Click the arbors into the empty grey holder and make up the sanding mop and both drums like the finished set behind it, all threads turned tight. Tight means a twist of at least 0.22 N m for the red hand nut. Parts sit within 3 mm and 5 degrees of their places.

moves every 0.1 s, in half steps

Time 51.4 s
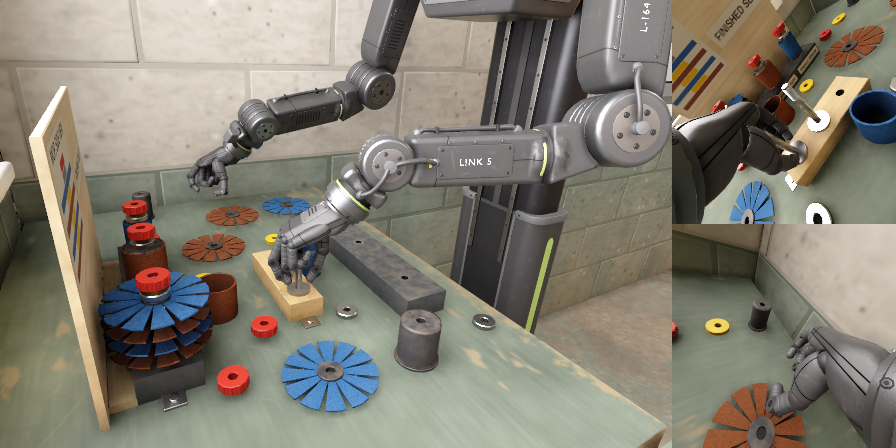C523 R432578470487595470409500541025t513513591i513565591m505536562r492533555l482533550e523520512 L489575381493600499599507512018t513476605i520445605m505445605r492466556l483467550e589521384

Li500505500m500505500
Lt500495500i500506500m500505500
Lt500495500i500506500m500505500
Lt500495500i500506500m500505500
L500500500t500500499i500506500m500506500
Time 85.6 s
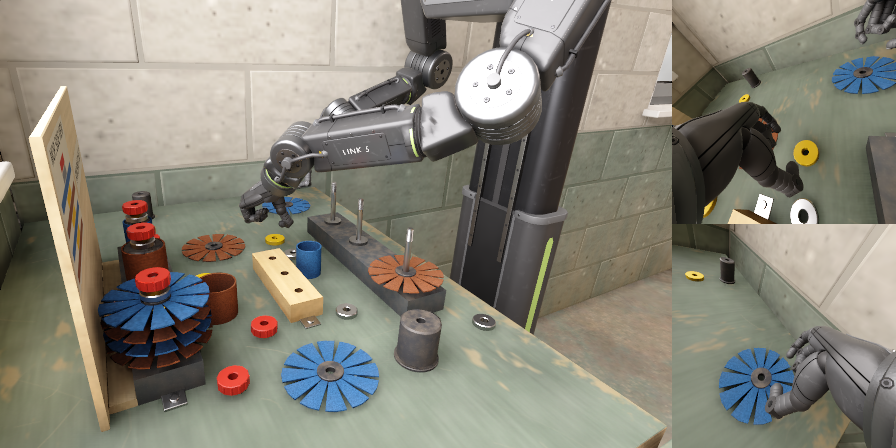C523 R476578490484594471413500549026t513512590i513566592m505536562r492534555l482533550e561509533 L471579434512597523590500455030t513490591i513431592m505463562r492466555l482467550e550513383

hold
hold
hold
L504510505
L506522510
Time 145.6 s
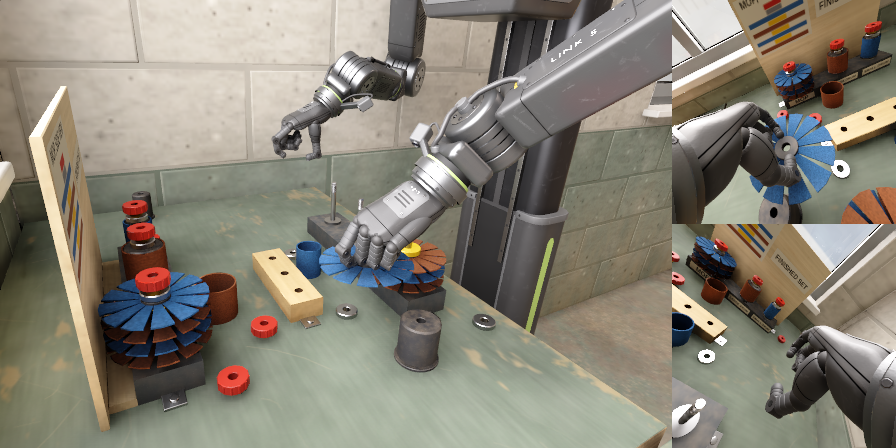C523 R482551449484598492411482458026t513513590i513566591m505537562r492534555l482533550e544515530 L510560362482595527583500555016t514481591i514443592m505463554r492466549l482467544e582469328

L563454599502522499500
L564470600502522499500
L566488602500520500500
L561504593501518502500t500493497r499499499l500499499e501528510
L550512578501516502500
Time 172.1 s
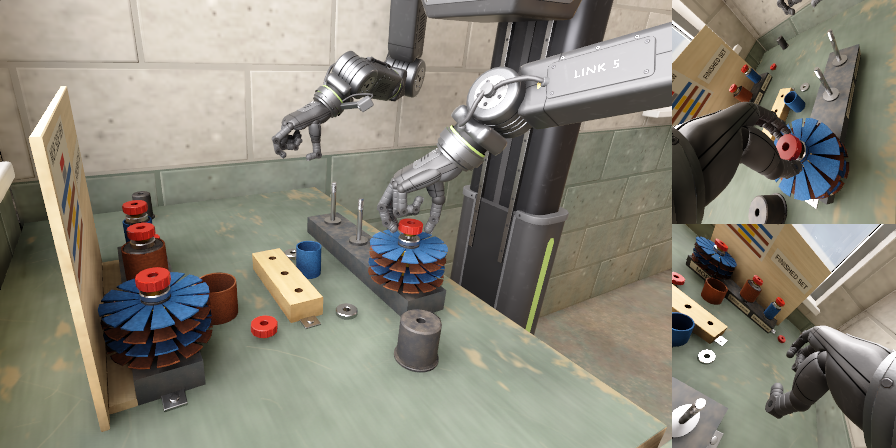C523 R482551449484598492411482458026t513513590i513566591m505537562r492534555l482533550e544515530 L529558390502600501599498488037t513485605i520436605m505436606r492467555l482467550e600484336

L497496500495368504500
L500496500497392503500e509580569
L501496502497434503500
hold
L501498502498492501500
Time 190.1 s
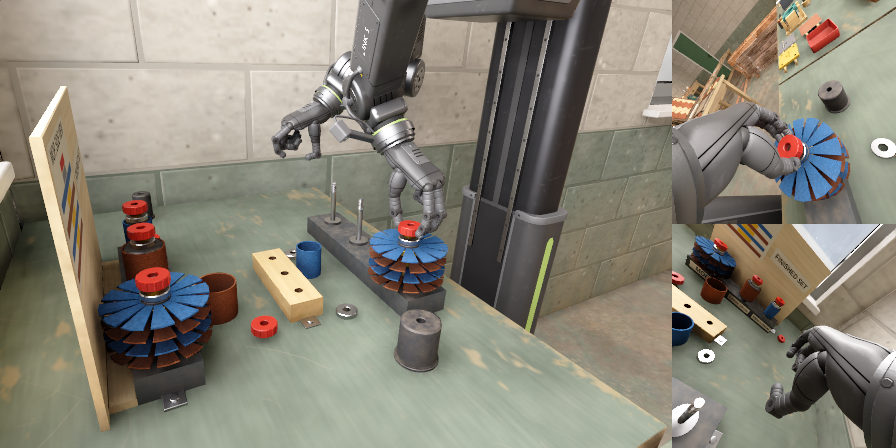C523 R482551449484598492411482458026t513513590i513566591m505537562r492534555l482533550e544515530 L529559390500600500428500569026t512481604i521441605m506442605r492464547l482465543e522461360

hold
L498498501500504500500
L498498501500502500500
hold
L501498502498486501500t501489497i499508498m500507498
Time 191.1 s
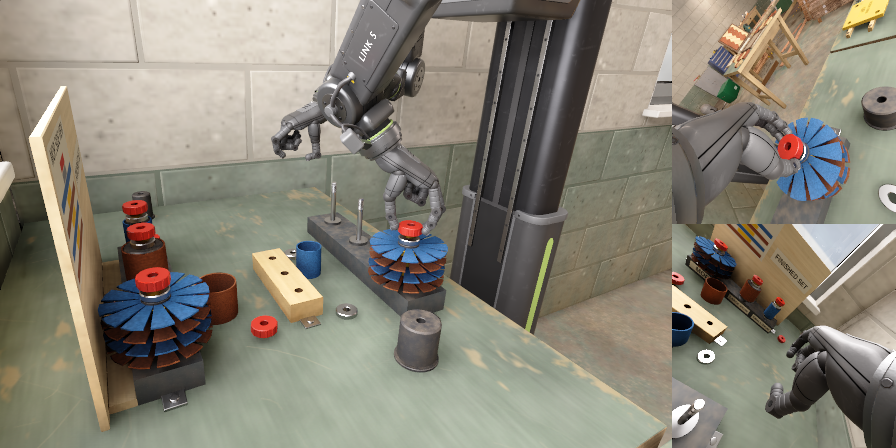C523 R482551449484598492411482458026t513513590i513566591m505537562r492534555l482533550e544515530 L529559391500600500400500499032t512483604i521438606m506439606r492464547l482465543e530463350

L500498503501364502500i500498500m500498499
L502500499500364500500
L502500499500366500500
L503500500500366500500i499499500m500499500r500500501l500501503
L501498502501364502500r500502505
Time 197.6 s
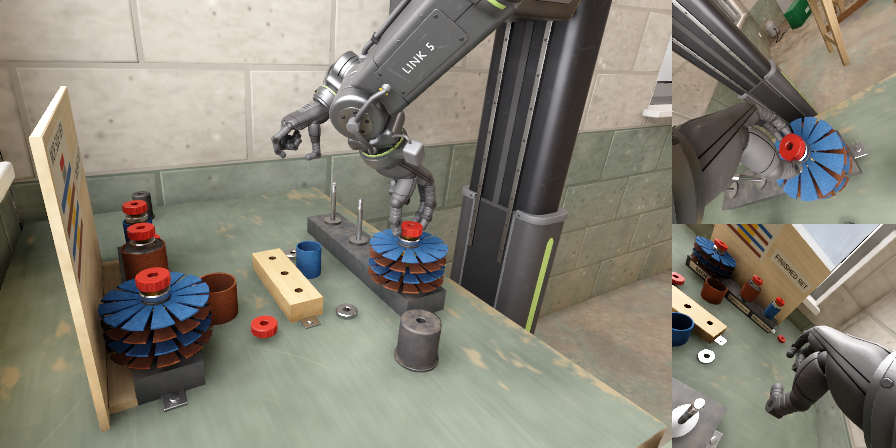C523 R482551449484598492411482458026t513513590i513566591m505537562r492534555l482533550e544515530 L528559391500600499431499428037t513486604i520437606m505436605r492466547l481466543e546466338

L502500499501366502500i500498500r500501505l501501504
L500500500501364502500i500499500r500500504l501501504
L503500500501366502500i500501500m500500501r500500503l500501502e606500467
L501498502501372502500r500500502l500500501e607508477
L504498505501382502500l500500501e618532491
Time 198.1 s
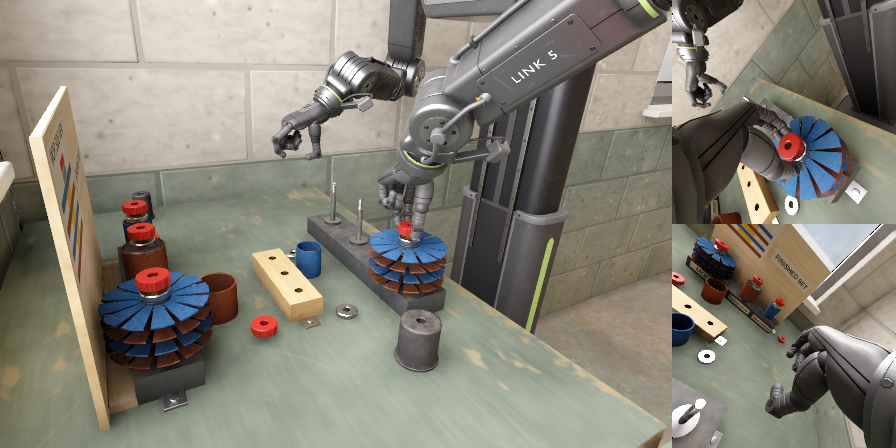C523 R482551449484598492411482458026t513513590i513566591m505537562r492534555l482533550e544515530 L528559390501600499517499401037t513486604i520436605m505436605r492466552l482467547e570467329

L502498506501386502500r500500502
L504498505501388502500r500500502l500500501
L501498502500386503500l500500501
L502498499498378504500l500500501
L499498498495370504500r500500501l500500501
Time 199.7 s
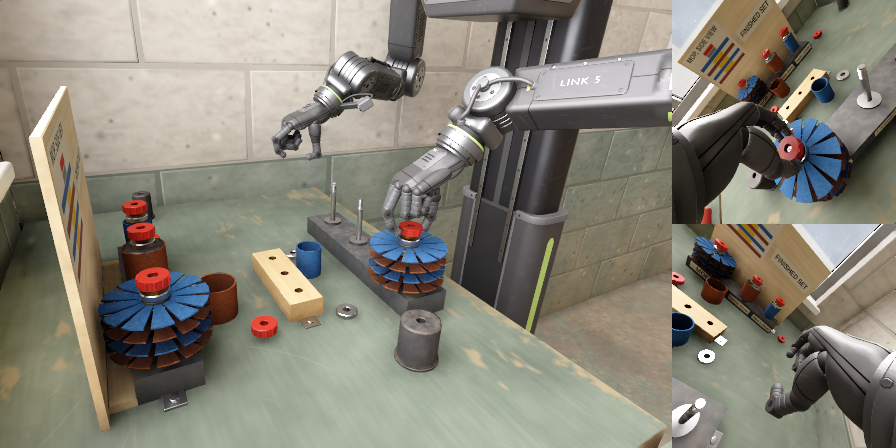C523 R482551449484598492411482458026t513513590i513566591m505537562r492534555l482533550e544515530 L528559390500600500597500526031t513484605i520439605m505440606r492466556l482467550e604495345

Lt500501500i500505500m500506500
Li500505500m500501500
Lt500494499i499502499m500503498
Lt501485497i499504498m500505497r500500498l500500499
Lt501482496i499505498m500507497l500500498
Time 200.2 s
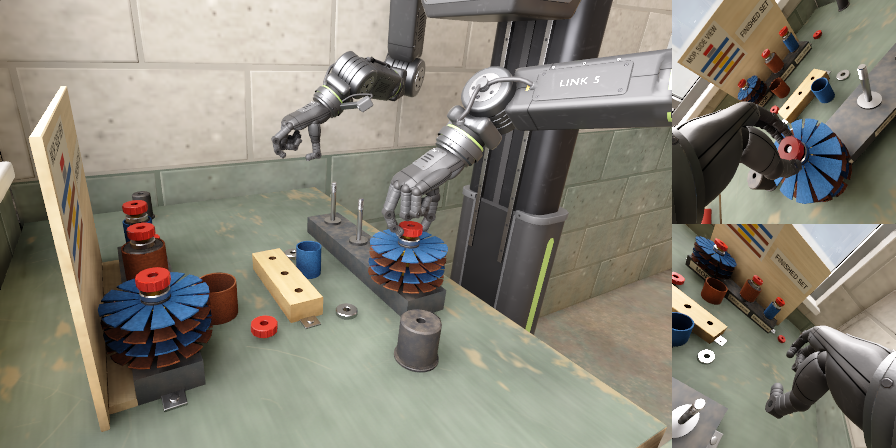C523 R482551449484598492411482458026t513513590i513566591m505537562r492534555l482533550e544515530 L528559390500600500597500526028t513483604i520442605m505443605r492466555l482467549e604495345

L501500502500514500500t501486497m500506498r500500497
L498500501500556500500l501500498
L500500503500600500500r500500498l501500498
L500500503500626500500t501486497i499506499m499507498r500500498e456416433
L500500503502632499500t501484497i499507499r500500498l500500498
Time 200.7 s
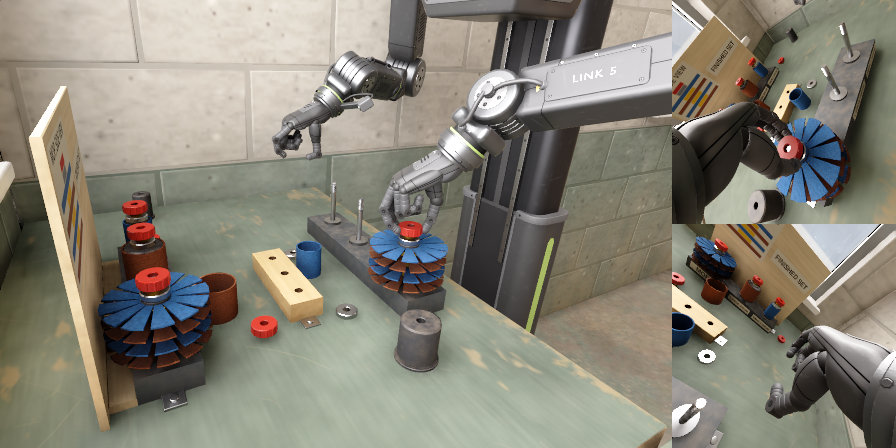C523 R482551449484598492411482458026t513513590i513566591m505537562r492534555l482533550e544515530 L528559390501600499597499477027t513482604i520442605m505443605r492467552l483467546e601486338

L500498503503628500500t501482496m500509498r500500498l500500498
L500498503503622500500i499508498m500509497r500500498
L498498501501616502500r500500498l500499498
L499500498500614500500i499507498m500508497r500499498
L497498500500616500500
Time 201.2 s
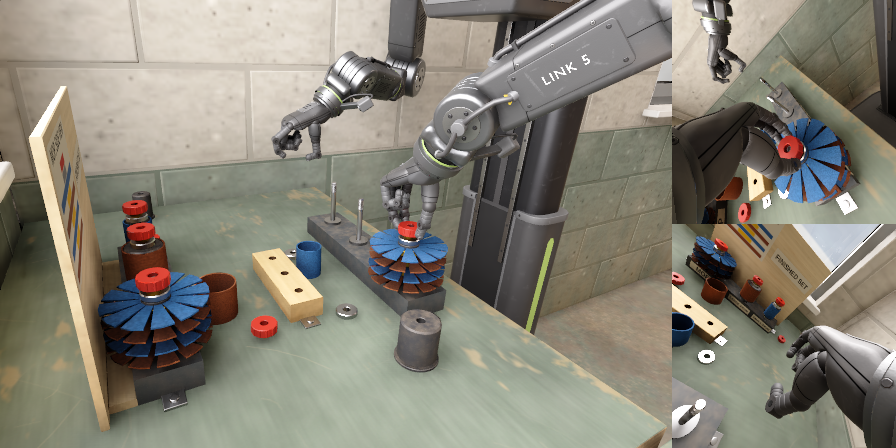C523 R482551449484598492411482458026t513513590i513566591m505537562r492534555l482533550e544515530 L529559390500600499539499408026t513482604i520442605m505443605r492466549l482466544e578470329

L498498501502626499500
L500498503502634499500
L500498503503636497500e395510534
L500498503502636499500t498483495i499509498r499499499l500499499
L500498503500638497500
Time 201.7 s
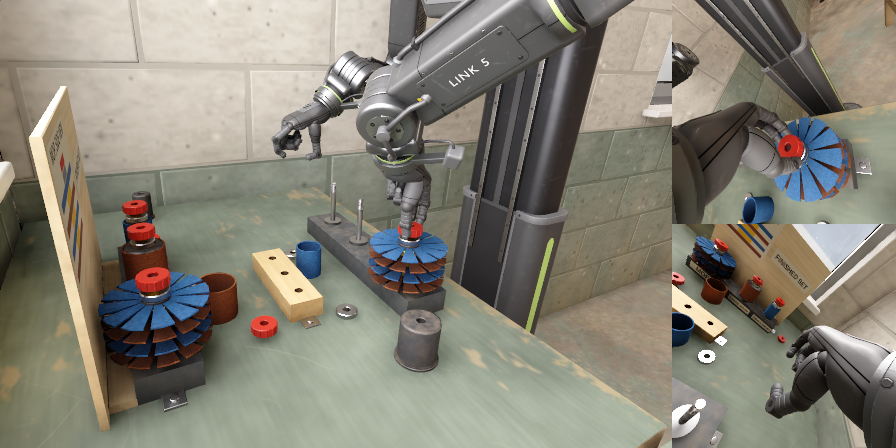C523 R482551449484598492411482458026t513513590i513566591m505537562r492534555l482533550e544515530 L529559390499600500444500417026t514481604i520441605m505443605r492466548l482465543e557471334

L503498503499638498500e393500557
L501498504499638498500e387482565
L500498503497638500500e383466573
L501498502497638500500e387456580
L501498502497638500500t497484496r500499500e394448588
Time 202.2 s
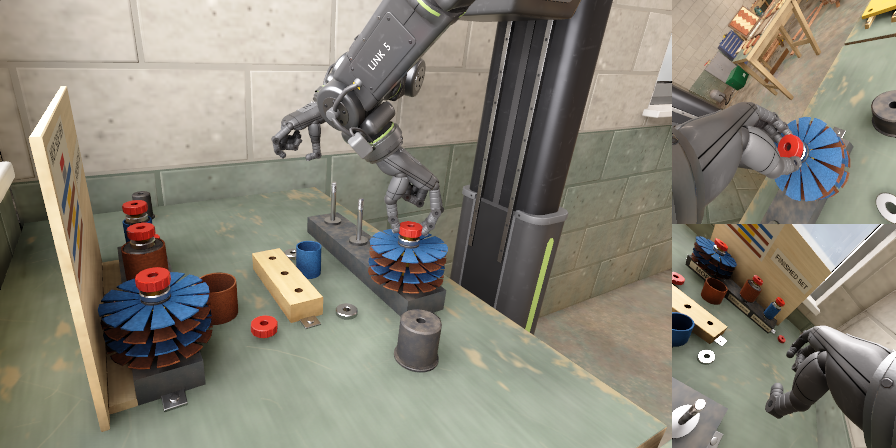C523 R482551449484598492411482458026t513513590i513566591m505537562r492534555l482533550e545515530 L529559391499600501400499497026t514481604i520441605m505442605r491465547l482465542e534467348

L500498500499636498500e407454592
L500498500499612498500
L500498500499568498500
hold
hold
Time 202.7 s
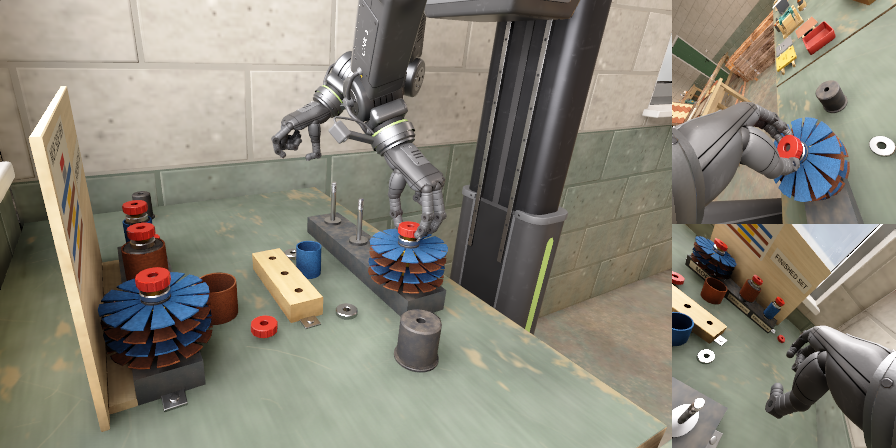C523 R482551449484598492411482458026t513513590i513566591m505537562r492534555l482533550e545515530 L529559390500600500428500570026t512481604i520441605m505442605r491464547l482465542e521461361

hold
hold
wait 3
Lt502484496m501510497
hold
L501498502500480500500t501491498i499505499m500506498
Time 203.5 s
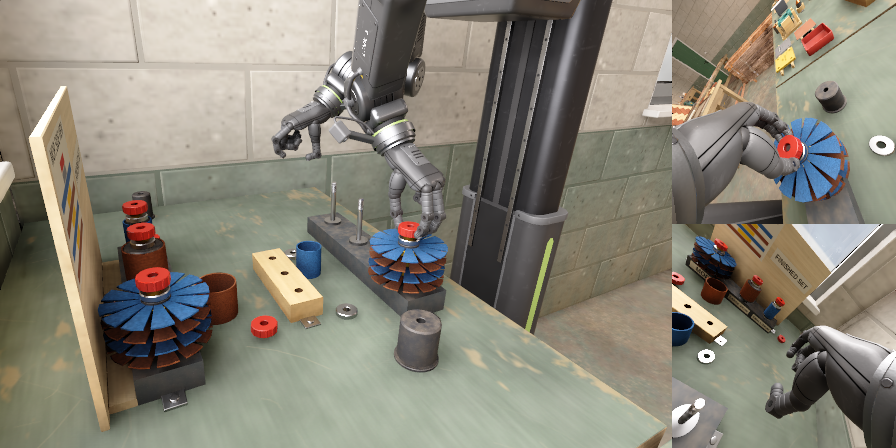C523 R482551449484598492411482458026t513513590i513566591m505537562r492534555l482533550e545515530 L529559390500600500429500571027t512481604i521442605m506441606r491464547l482465542e521461361

L501498502498440501500t500499500i500501500m499501500
L500498503500400503500t499501500i500499500m499499500e540508448
L500498503501378502500t500502500i500499500m500499500
L500498503501372502500t500502500i499498500m500498500
L501500502500372500500t500503500i499498500
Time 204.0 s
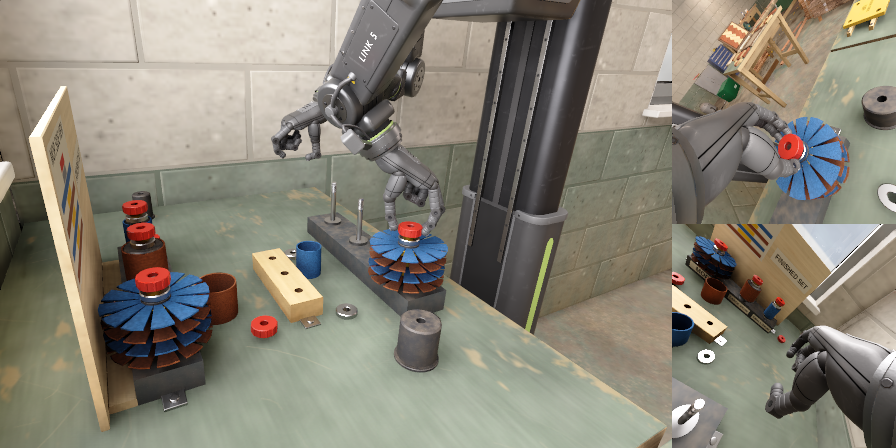C523 R482551449484598492411482458026t513513590i513566591m505537562r492534555l482533550e544515530 L529559391500600500400500499032t511483604i521438606m505438606r491464547l482465542e530463350

L501500502500372500500i499498499m500498499
L500500500500372500500
L500500500501372502500i500499500r500500501l500501502
L502500499501372502500t501501500m500499500r500503503
L502500499501372502500r500502505l501502505
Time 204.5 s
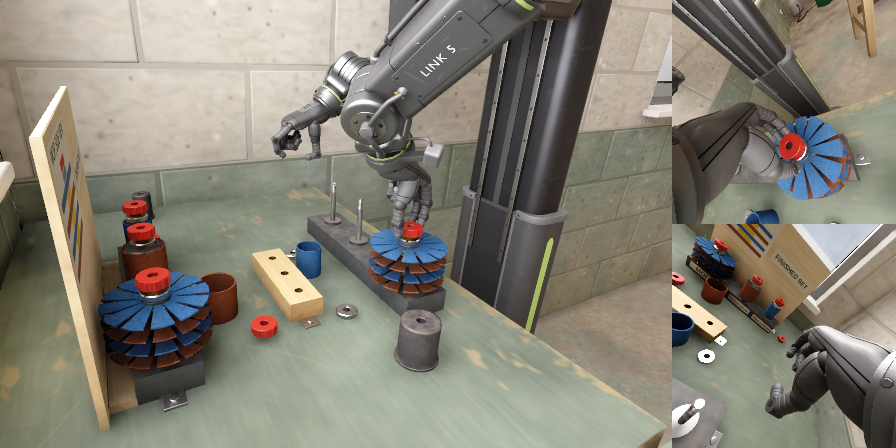C523 R482551449484598492411482458026t513513590i513566591m505537562r492534555l482533550e544515530 L528559391500600499447500415036t511485604i520436605m505436605r491466549l482466544e550466336

L503500500501372502500t501500500r500501503l500501503
L503498500501374502500t501500500r500500502e605500466
L503500500500380503500r500500502l500500501e600504475
L503498503501386502500l500500501e606522486
L504498507501390502500r500500502e619546501
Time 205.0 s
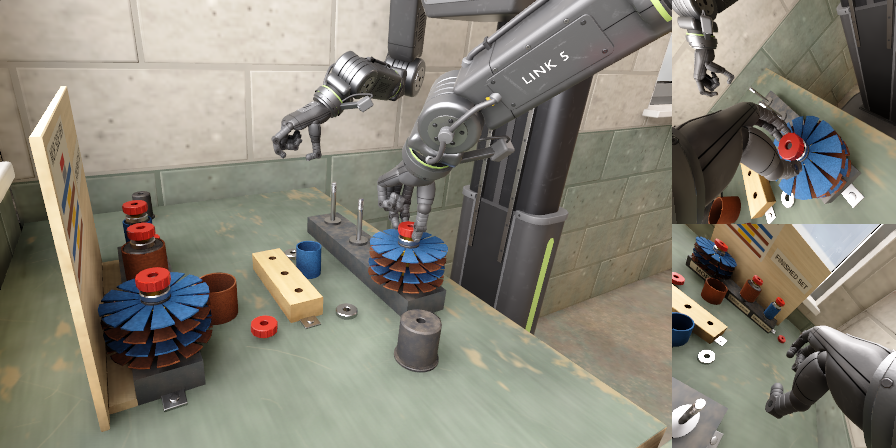C523 R482551449484598492411482458026t513513590i513566591m505537562r492534555l482533550e544515530 L528559390501600499537499407036t512485604i520436606m505436605r491466553l482467547e573468329

L504498507501392502500r500500502l500500501
L504498505500388503500l501500501
L503500500498380504500l501500501
L500498497498374504500r500500501l500500501
L497496497497370505500l500500501
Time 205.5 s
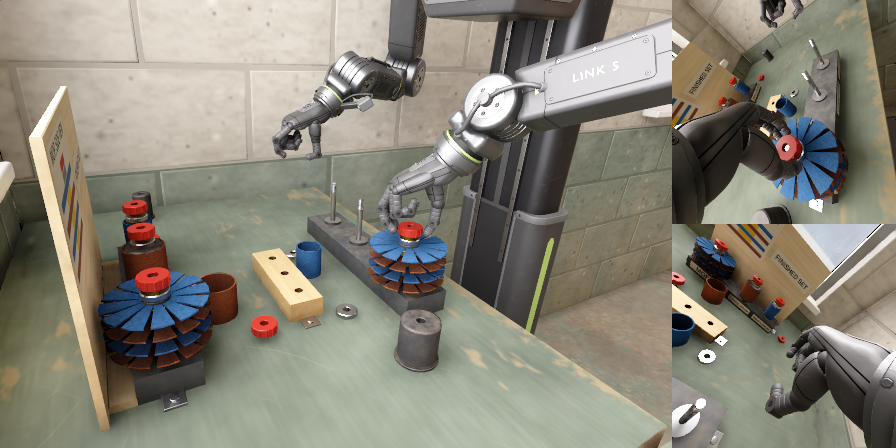C523 R482551449484598492411482458026t513513590i513566591m505537562r492534555l482533550e544515530 L529559390502600501596498471036t512485604i520436606m505436605r492467555l482467549e598482335

L497496500497400505500
L498496501497442505500
hold
hold
hold
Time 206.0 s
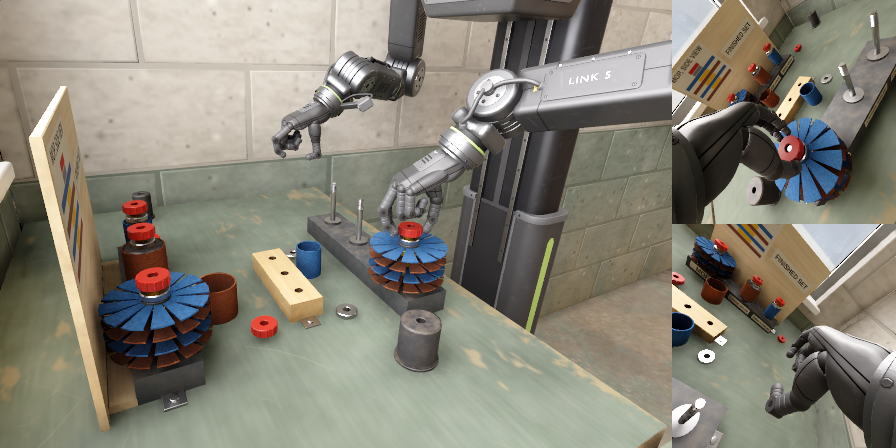C523 R482551449484598492411482458026t513513590i513566591m505537562r492534555l482533550e544515530 L528559390500600500600500506036t512485604i520436606m505436605r492467556l482467549e604491342

Lt500499500i500502500m500501500
Lt500495500i500506500m500505500
hold
Lt500501500i500506500m500505500
Lt500501500i500501500m500505500
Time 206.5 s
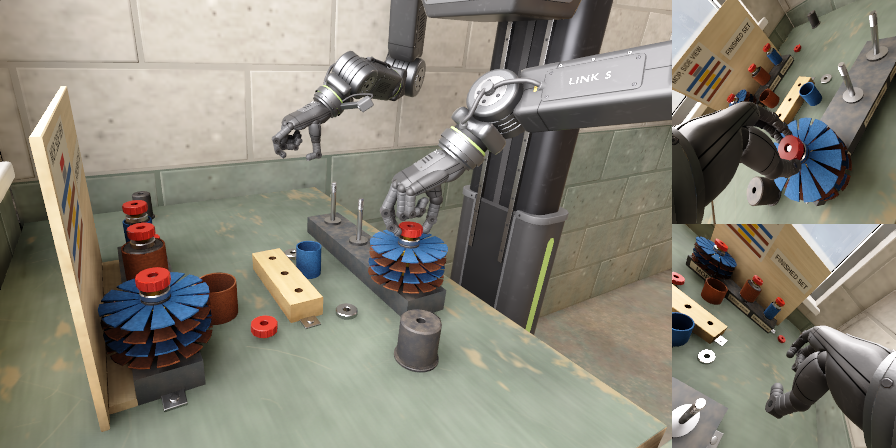C523 R482551449484598492411482458026t513513590i513566591m505537562r492534555l482533550e544515530 L528559390500600500600500506030t512484605i520441606m505441605r492467556l482467549e604491342

Lm500505500
Lt501498500i499503500m500501500
Lt501491499i499506499m500503499r500500499
Lt501485497i499508498m500505497r500500497l500500498
Ll501500498
Lt501488498
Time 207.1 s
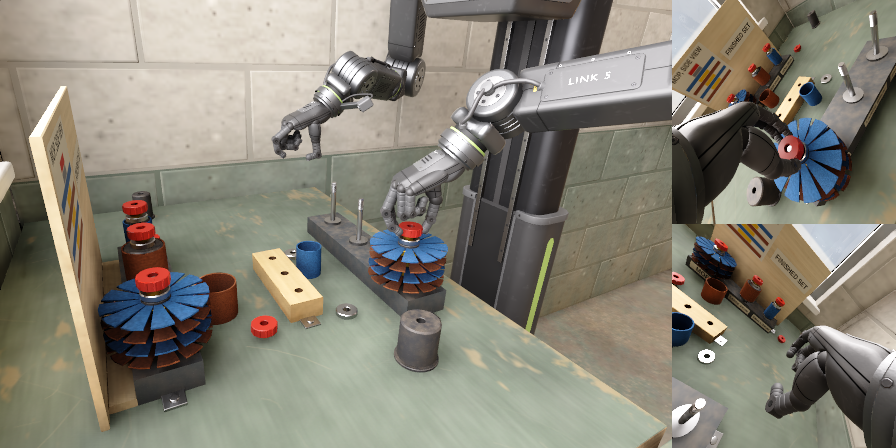C523 R482551449484598492411482458026t513513590i513566591m505537562r492534555l482533550e544515530 L528559390500600500600500506027t512483604i520443606m505443605r492467553l482467548e604491342

L500500503500532500500r500500498l501499498
L500500503500576500500r500500498e472448458
L501500504500612497500r500500498l500500498
L501498504502624499500t501488497i499507498r500500498l500500498
L500498503503622500500t502486497i499508498m500507498r500500498
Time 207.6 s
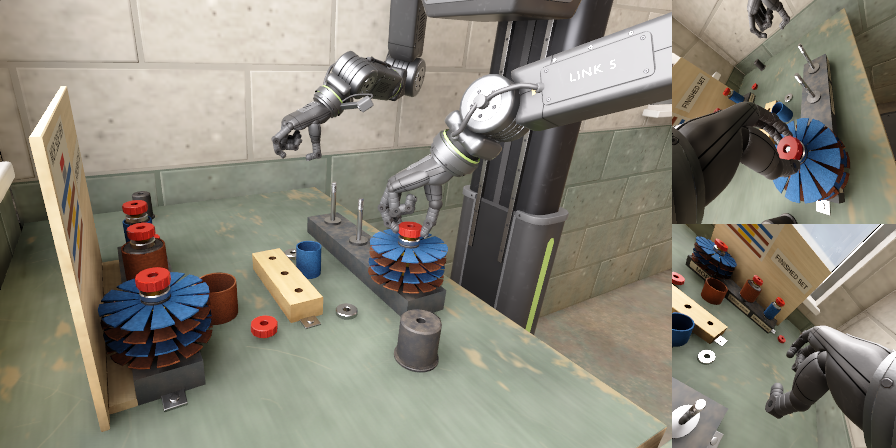C523 R482551449484598492411482458026t513513590i513566591m505537562r492534555l482533550e544515530 L528559391501600500582499443027t511483604i520443605m505443604r492467550l482466545e596481334

L500498503503614500500t503484496i499509498r500500498l500500498
L500498500500610500500t503482496m500508498r500499498l500499498
L499498498498610501500m500507498
L500498500500612500500
L500498503502618499500t499484496i498511497r500499499
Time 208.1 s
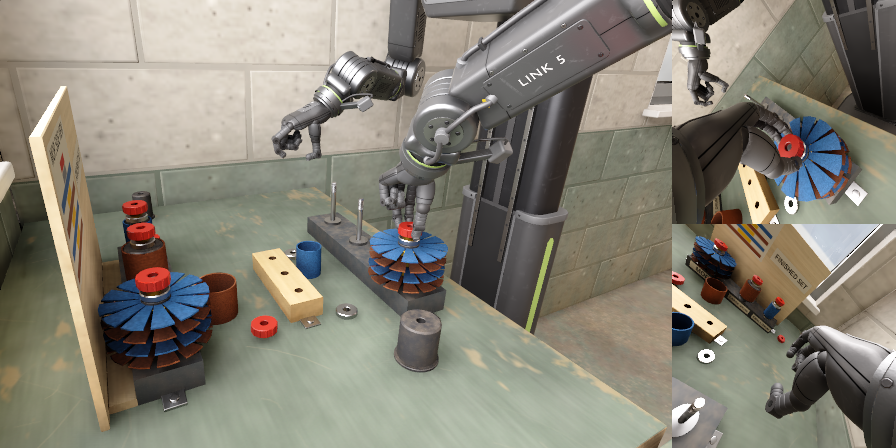C523 R482551449484598492411482458026t513513590i513566591m505537562r492534555l482533550e545515530 L528559390499600499519499402026t515481604i521442606m504443605r492466548l482465543e573469329

L501498504503626497500e409510525
L503498503502630499500
L503498503500632497500
L503498503499632498500t497485496r500499499e395504547
L503498503499632498500
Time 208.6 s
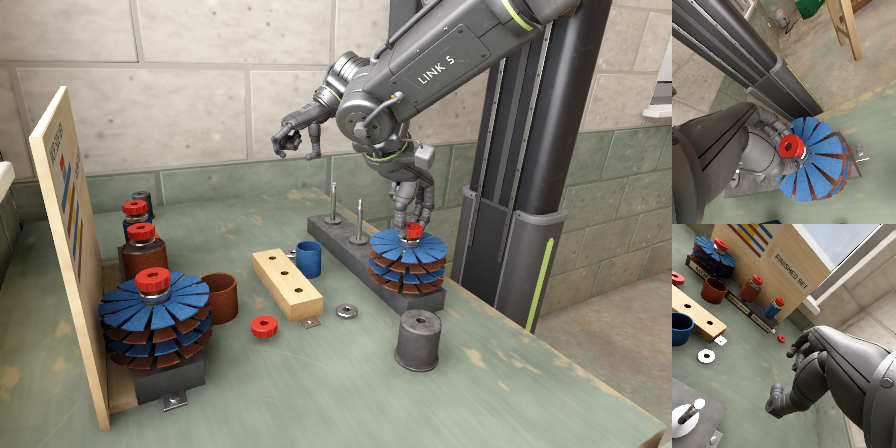C523 R482551449484598492411482458026t513513590i513566591m505537562r492534555l482533550e544515530 L529559391499600500430500429026t516481604i520441606m504443605r492465547l482465543e553471336

L501498502499632498500t495485496m501508497e397490558
L503498500497632500500e395480568
L502498499497632500500t492485496i499513496e390460578
L502498496497632500500e400456580
L500498494497632500500m501505498e411460584
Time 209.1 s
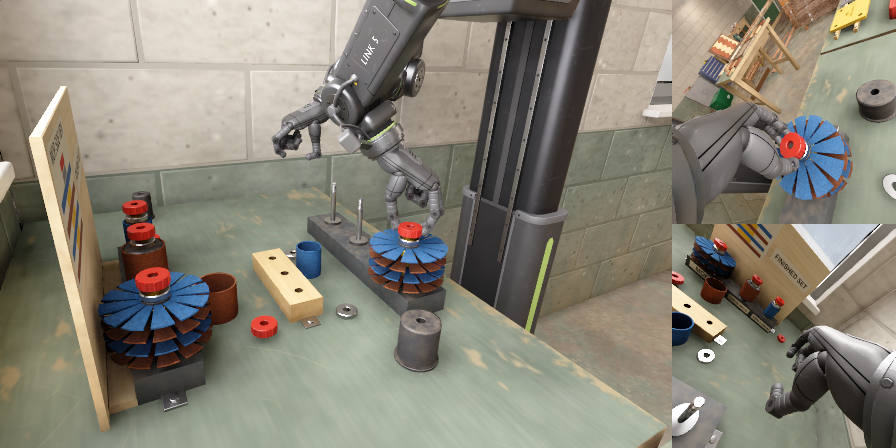C523 R482551449484598492411482458026t513513590i513566591m505537562r492534555l482533550e544515530 L529559392500600501404499529024t511480604i520440606m504445605r492464547l482465543e530465350

L499498493497626500500
L495498491497590500500t501488497i499514496
hold
hold
hold
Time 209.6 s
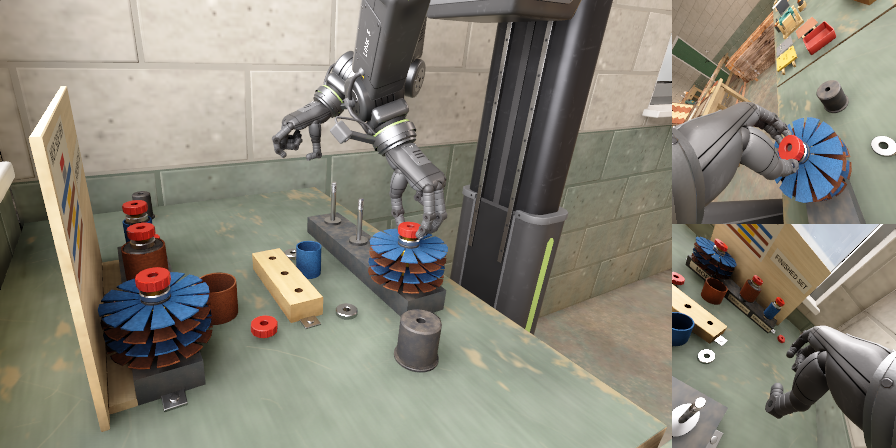C523 R482551449484598492411482458026t513513590i513566591m505537562r492534555l482533550e544515530 L529559390501600500429500570026t510481604i520442605m505444605r492464547l482465543e522462360

Lt502485496i499511497m500507497
L496500501498496501500t502488497i499508498m500505498
L497500503500458503500t501496499i500503499m500502499
L497500503500416503500t500501500i500499500m500499500e533510459
L497500503501386502500t500502500i500499500m500499500
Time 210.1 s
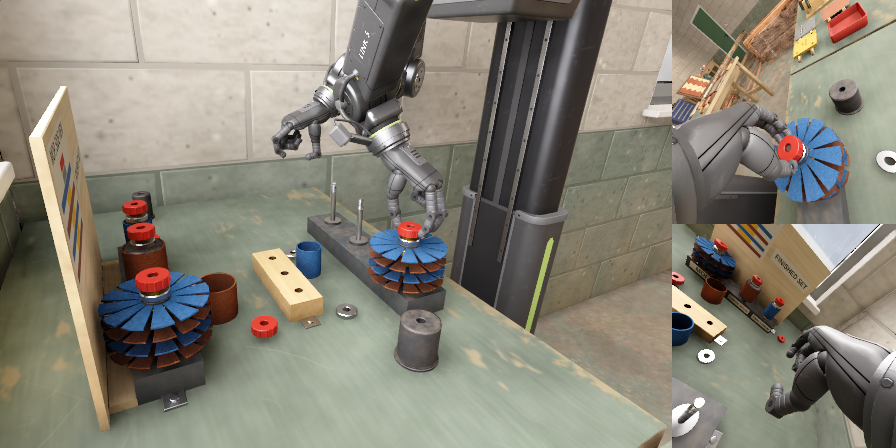C523 R482551449484598492411482458026t513513590i513566591m505537562r492534555l482533550e544515530 L529559390500600500411500545029t508483604i520441605m505440605r492464547l482465543e524462357

L500500503500374500500t501502500i500498500m500499500e559514437
L502500506500372500500t501503500i500498500
L501498507500372500500i500498500m500500499
L501498504501372502500m500500499e599524429
L501500502501370502500
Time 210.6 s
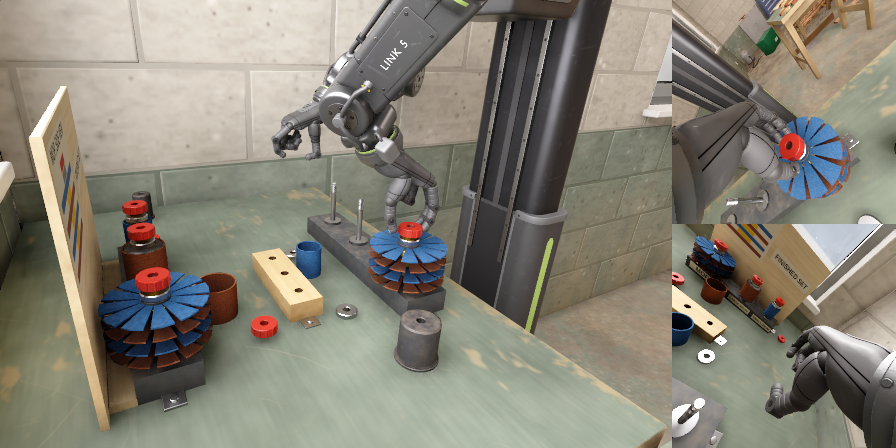C523 R482551449484598492411482458026t513513590i513566591m505537562r492534555l482533550e545515530 L528559391500600500413500450034t509485604i520437605m505439605r492464547l482465543e540466342

L502500499501370502500m500498500r500500501l500500501
L503500500500372500500e601500449
L501500502500372500500t501500501i500499500r500500503l500501503
L501500502501372502500t502500501r500501503
L501500502501376502500r500500503e602502471
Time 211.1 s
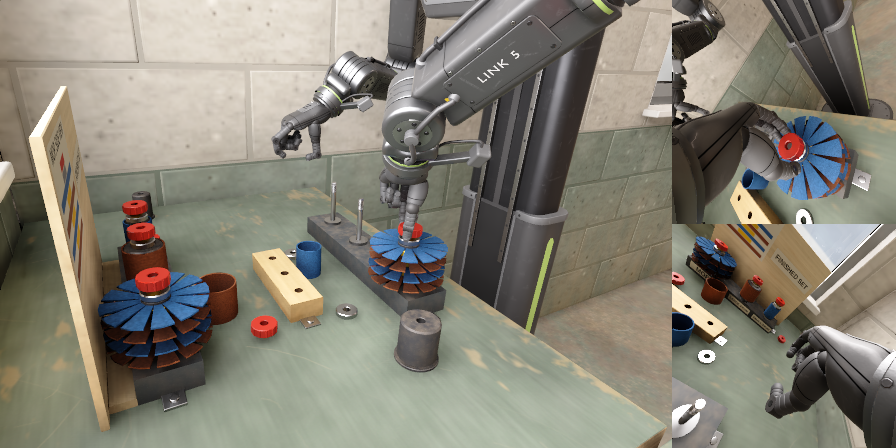C523 R482551449484598492411482458026t513513590i513566591m505537562r492534555l482533550e544515530 L528559390500600499485499401036t510486604i520437605m505437605r492465549l482466545e562467331

L503498503501380502500t502499500m500499501r499500503l500500502e609520483
L504498507503384500500r499500503l500500502e628546496
L505498506501384502500r500500502e639564513
L505498503500382503500r500500502l500500501e637574531
L503498500497376503500l500500501
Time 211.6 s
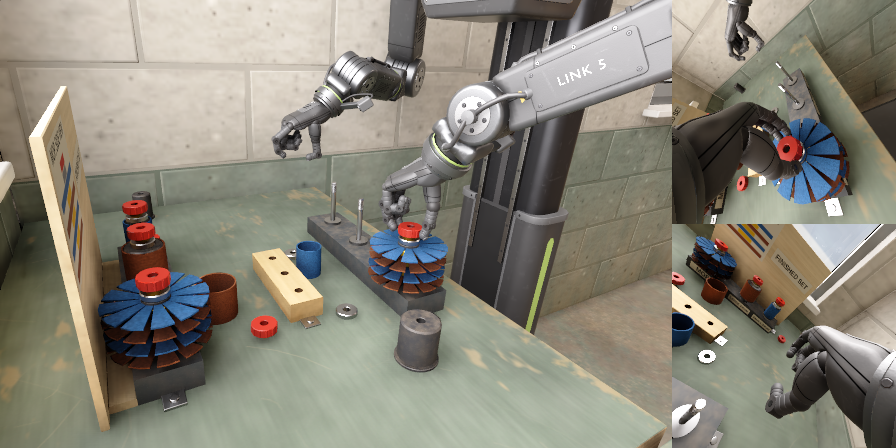C523 R482551449484598492411482458026t513513590i513566591m505537562r492534555l482533550e544515530 L529560391502600500575498434036t512485604i520436605m505436606r491465553l481466548e589476331

L499498498498372504500
L497498497497368505500r500501501
L497496497497394505500l501500501
L499496498497436505500
Lr500501501
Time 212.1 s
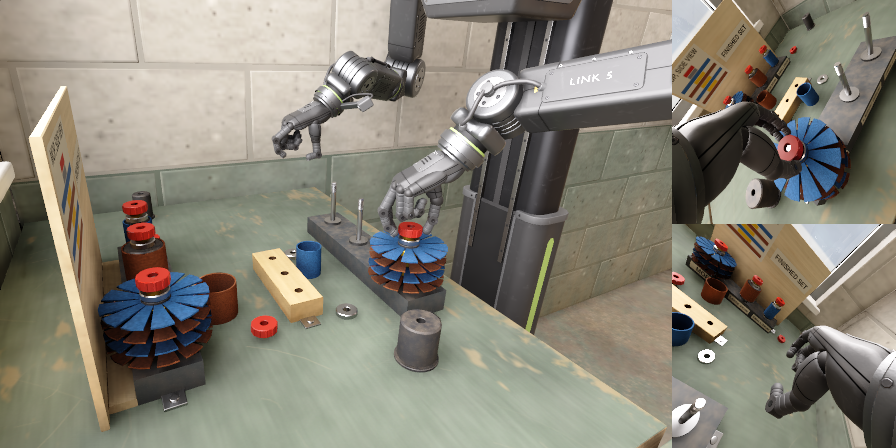C523 R482551449484598492411482458026t513513590i513566591m505537562r492534555l482533550e544515530 L528559390501600500600499504036t512485604i520436605m505436606r491466555l482466549e604491341

Ll500501501
hold
Li500501500m500501500
Lt501495500i500505500m500506500
hold
Lt501500500i500505500m500506500
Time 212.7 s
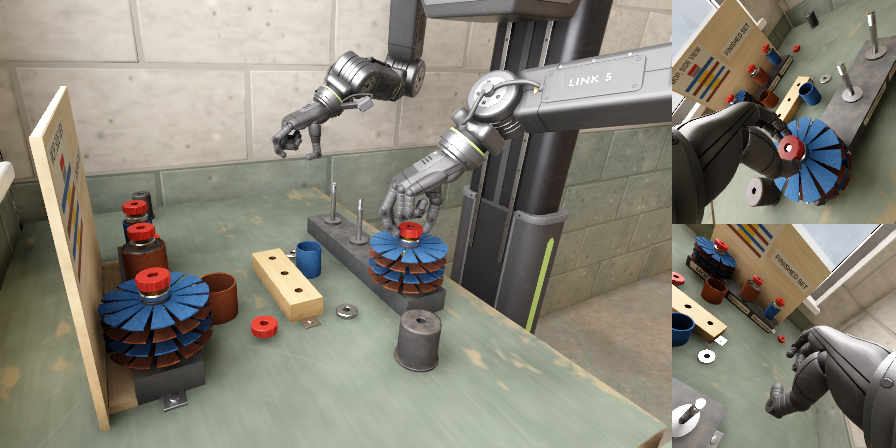C523 R482551449484598492411482458026t513513590i513566591m505537562r492534555l482533550e544515530 L528559390500600500600500505032t512484605i520439605m505439606r491467556l482467550e604491342

Lt500501500i500506500m500506500
Lt500498500i500501500m500502499
Lt501484497i499505498m500506497r500500499l501500499
Lt502472492i498510497m500510495r500500497l501500498
L501498502t503467488i498514495m500514494
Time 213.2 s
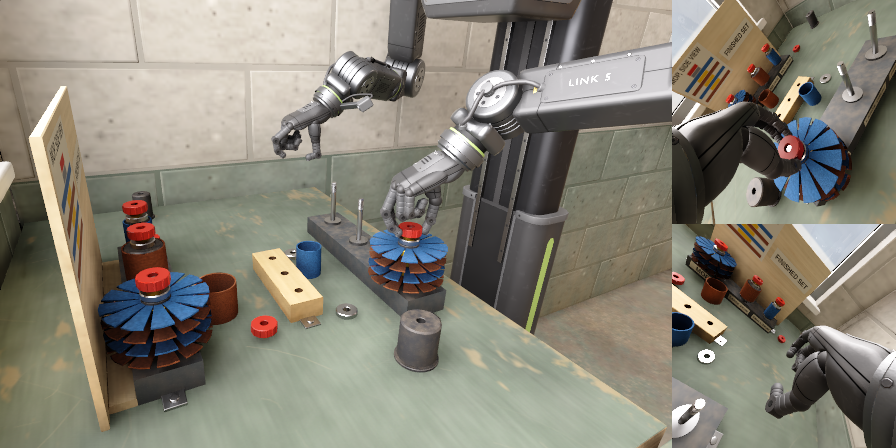C523 R482551449484598492411482458026t513513590i513566591m505537562r492534555l482533550e544515530 L528559390500600500600500505027t513482604i520443605m505443605r492467554l482467549e604491342

L500498503500508500500l501500498
L500498503500518500500i498516495m499515494r500500498l501500498
L500498503500526500500r500500498
L500498503500530500500m500515494r500500498l500500498
L500498503500532500500
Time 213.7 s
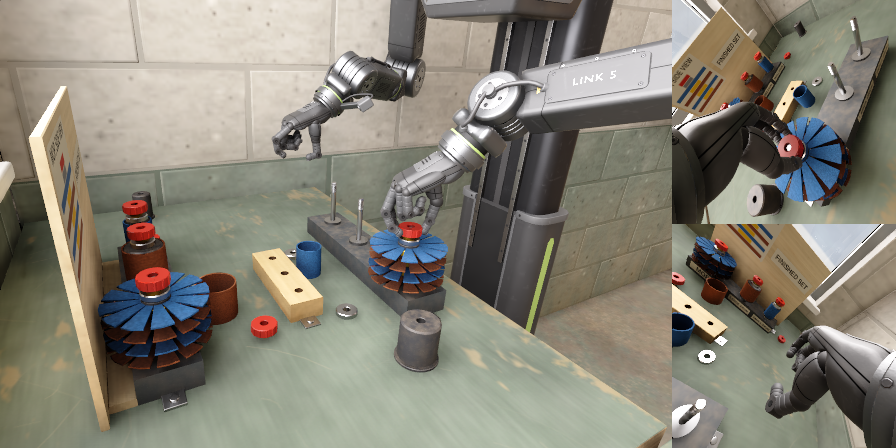C523 R482551449484598492411482458026t513513590i513566591m505537562r492534555l482533550e544515530 L528559390500600500600500494025t515481604i520443605m504444605r492467552l483467546e604489340

L498498504500532500500t499469488r500500498l500500498
L498498504500532500500
L500498506500532500500
L501498504500532500500t495469488m500513495r500499498l500499499
L501498507502532499500
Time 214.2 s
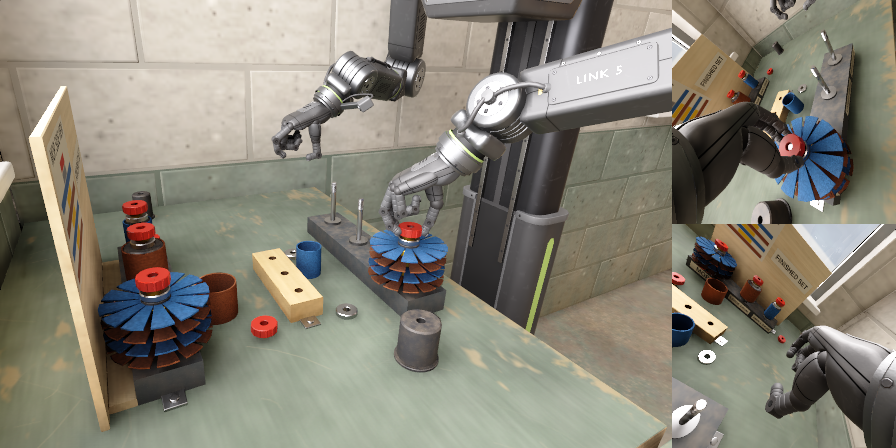C523 R482551448484598492411482458026t513513590i513566591m505537562r492534555l482533550e544515530 L528559389500600499595500469025t517482604i520442605m505446605r492467549l482467544e601485337

L501498507502532499500
L501498507503532500500t495469488m500511495r500499499l500499499
L502498509501526502500
Lt494469488m500509496r500499499
hold
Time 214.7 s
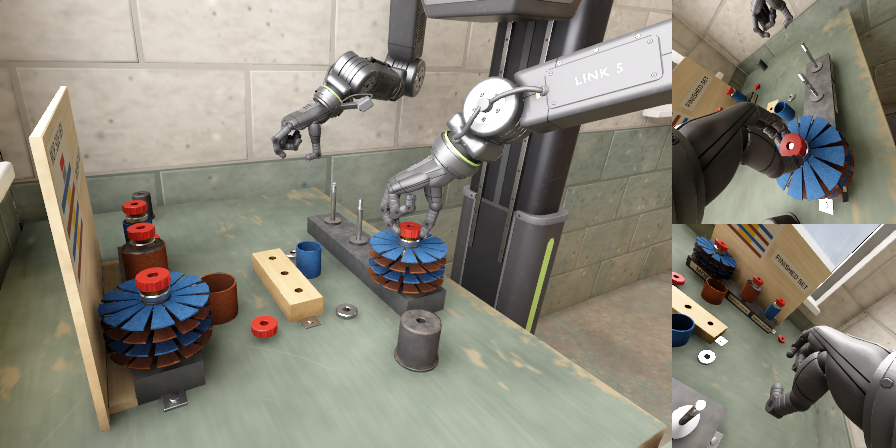C523 R482551448484598492411482458026t513513590i513566591m505537562r492534555l482533550e544515530 L528559389500600500587500451024t517482604i519442605m504447604r492465547l482465543e598481334

Lt493469488r499499500
hold
Lt494470489i499516495
Lt495485496i500508498m501504498
Lt501500500i501500500m501500500r501500500
Lt500501500i500499500m500499500
Lt500501500i500498500m500499500
Lt500501500i499498500m499498500
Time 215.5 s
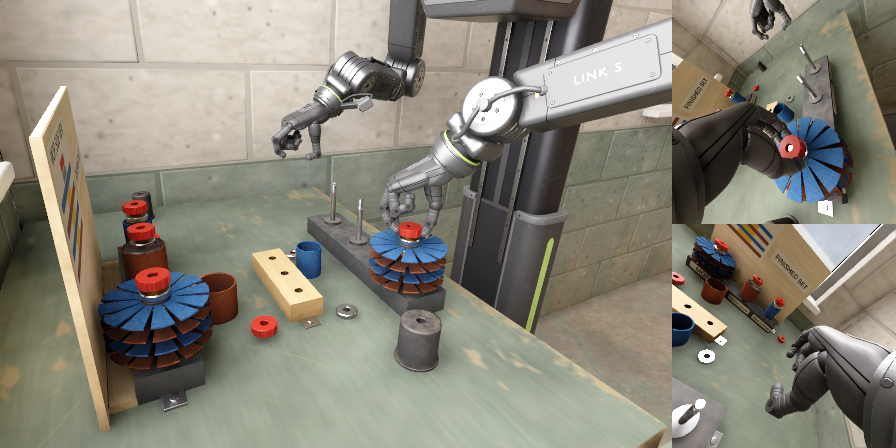C523 R482551449484598492411482458026t513513590i513566591m505537562r492534555l482533550e544515530 L528559390500600500587500450029t517485605i519440605m504445605r492465547l482465543e598481334

L503498503t500502500i500497500m500497500
Lt498506499i500492500m500489500r500502502l500501501
Lt497510500i501487500m501482500r500502505l500502505
Lt497513500i501483500m501481500l500501503
Lt498511500m501487500
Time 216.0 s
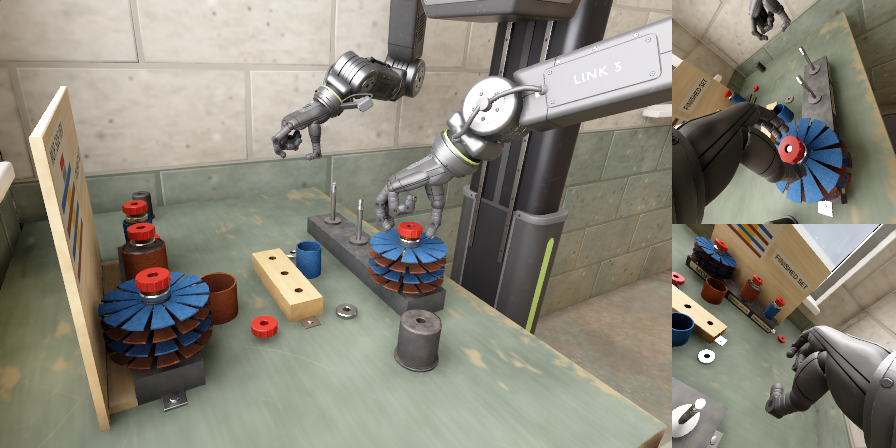C523 R482551449484598492411482458026t513513590i513566591m505537562r492534555l482533550e544515530 L528559390500600500586500450055t514494605i520426606m505427605r492467551l482467546e598481334

Li500495500r499500504l501500503
Ll501501504
L501492502r500500502
L501480502
L501470492500496500500
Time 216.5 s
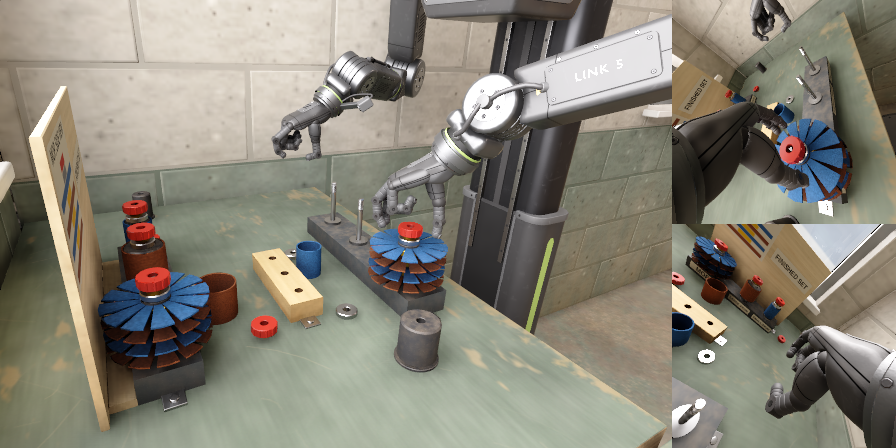C523 R482551449484598492411482458026t513513590i513566591m505537562r492534555l482533550e544515530 L528558390500600500586500450067t513501604i520421606m505421605r492467555l482468550e598481334

L500468479500486503500t500499500
L500480463500476506500
L501500452501466507500
L502516443501460510500
L503522442501458510500
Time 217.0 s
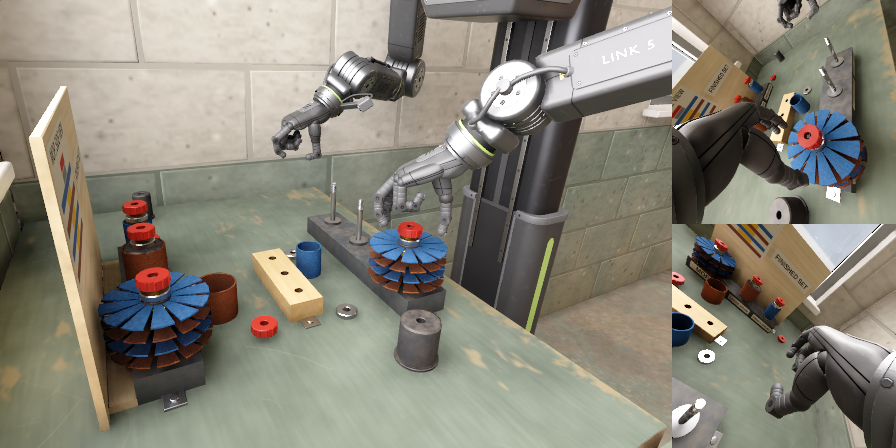C523 R482551449484598492411482458026t513513590i513566591m505537562r492534555l482533550e544515530 L528555382496600500594504467066t513500604i520421606m505421605r492467555l482468550e604477334

L503524442501458510500
L500524442501458510500
L499526443499458511500
L499526443499458511500
L500524445499458511500
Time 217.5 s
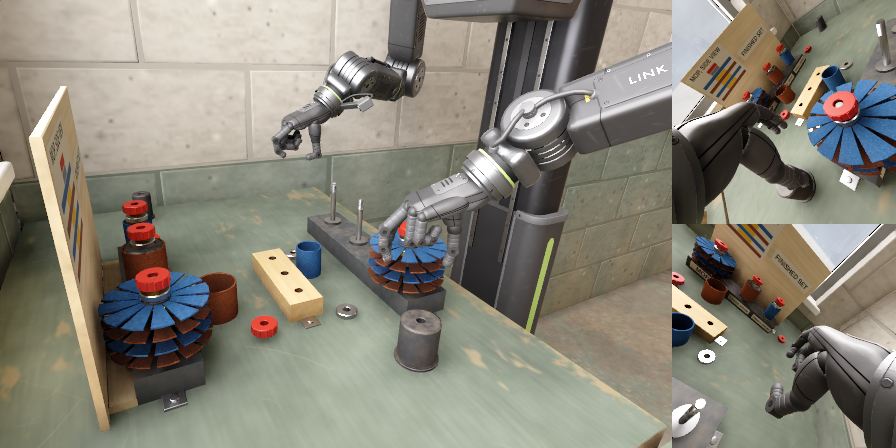C523 R482551449484598492411482458026t513513590i513566591m505537562r492534555l482533550e544515530 L528561368488599499599512499066t513500604i520421606m505421605r492467555l482468550e611480337

L502524443501458510500
L500524445499460508500
L500522445499460508500
L500516460498470507500
L500508479498482504500
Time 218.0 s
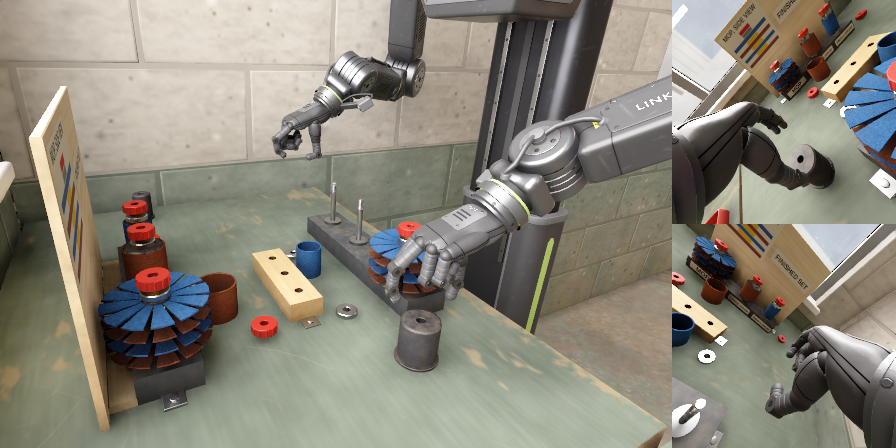C523 R482551449484598492411482458026t513513590i513566591m505537562r492534555l482533550e544515530 L527566356483598495594518528066t513500604i520421606m505421605r492467555l482468550e614484341

hold
hold
L501500502500500500500
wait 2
L500500503
L501510504
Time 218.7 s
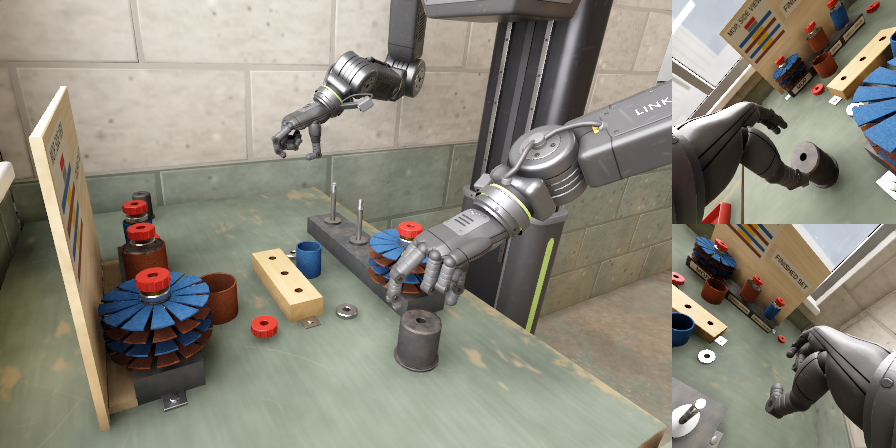C523 R482551449484598492411482458026t513513590i513566591m505537562r492534555l482533550e544515530 L527567355482598494593519531066t513500604i520421606m505421605r492467555l482468550e615485342

L500522506e492514506
L501536504
L500544503
L501542502
L501534502
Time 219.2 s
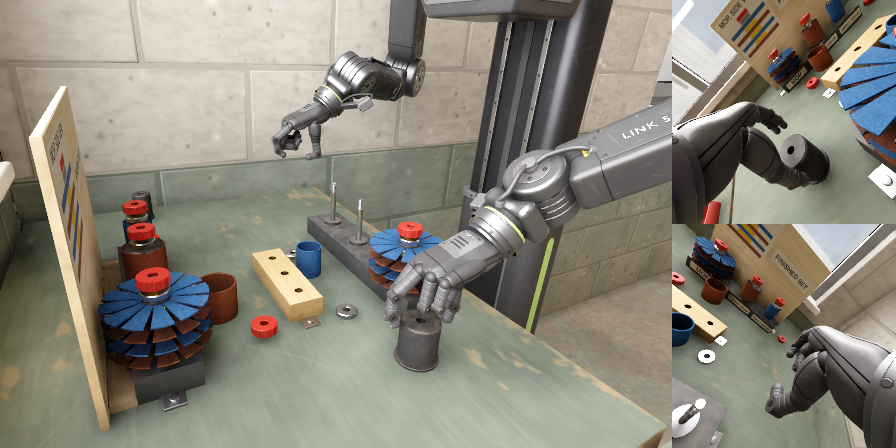C523 R482551449484598492411482458026t513513590i513566591m505537562r492534555l482533550e544515530 L527574355482598494593519531066t513500604i520421606m505421605r492467555l482468550e613490345

L500524503
L501516502
L500508503
hold
hold
